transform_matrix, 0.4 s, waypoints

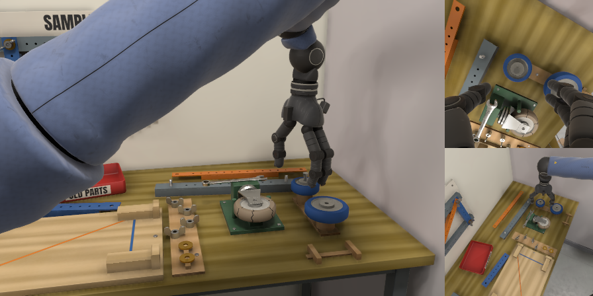R 465 -838 105, 1 4 -100, -97 -24 -2, 111, tips 0 -67 177, 15 66 179, -15 66 178. Base. Camera -316 -415 434, 91 -28 -30, -30 -95 -2
matrix: 0.244 -0.970 0.011 0.465 -0.969 -0.243 0.041 -0.838 -0.037 -0.021 -0.999 0.105; gripper: 0.111; thumb: 0.000 -0.067 0.177; index: 0.015 0.066 0.179; middle: -0.015 0.066 0.178
base: 0.000 0.000 0.000

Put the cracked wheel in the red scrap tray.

matrix: -0.246 -0.969 0.020 0.451 -0.969 0.247 0.026 -0.803 -0.030 -0.013 -0.999 0.105; gripper: 0.113; thumb: 0.000 -0.069 0.176; index: 0.015 0.067 0.178; middle: -0.015 0.067 0.178
